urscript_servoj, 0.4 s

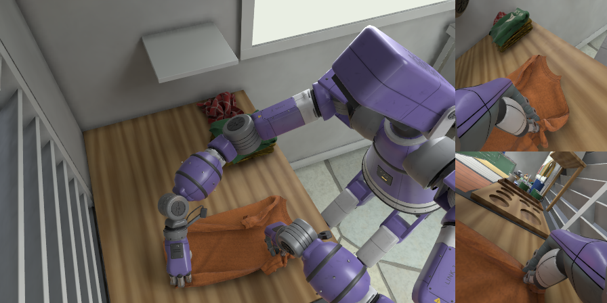R joints 87 28 -66 51 105 -51 -61, 646 -115 828, 8 16 -98, 44 88 18, 0, tips 15 40 125, 22 51 126, 4 50 125, -13 47 121. L joints 90 27 -81 110 76 -73 -23, 376 -23 859, 5 22 -97, 20 95 23, 0, tips 15 -40 125, 22 -52 126, 4 -50 126, -13 -47 121. Torso joints 425. Base. Camera 723 229 1823, -34 -53 -78, -84 54 0
servoj([1.5246, 0.4910, -1.1575, 0.8977, 1.8355, -0.8826, -1.0661]) # right
rq_move(255) # right
set_thumb([0.015, 0.040, 0.125]) # right
set_index([0.022, 0.051, 0.126]) # right
set_middle([0.004, 0.050, 0.125]) # right
set_ring([-0.013, 0.047, 0.121]) # right
servoj([1.5668, 0.4713, -1.4147, 1.9213, 1.3185, -1.2656, -0.3949]) # left
rq_move(255) # left
set_thumb([0.015, -0.040, 0.125]) # left
set_index([0.022, -0.052, 0.126]) # left
set_middle([0.004, -0.050, 0.126]) # left
set_ring([-0.013, -0.047, 0.121]) # left
set_torso([0.425])
set_base([0.000, 0.000, 0.0000])

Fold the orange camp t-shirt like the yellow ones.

servoj([1.4617, 0.5395, -1.0920, 0.9122, 1.9866, -0.8515, -1.2312]) # right
set_thumb([0.022, 0.085, 0.096]) # right
set_index([0.018, 0.022, 0.109]) # right
set_middle([0.005, 0.036, 0.117]) # right
servoj([1.6270, 0.2606, -1.4727, 1.8275, 1.2594, -1.3878, -0.2502]) # left
set_thumb([0.021, -0.086, 0.096]) # left
set_index([0.018, -0.024, 0.111]) # left
set_middle([0.005, -0.034, 0.117]) # left
set_ring([-0.013, -0.048, 0.121]) # left
set_base([0.000, 0.000, 0.0005])
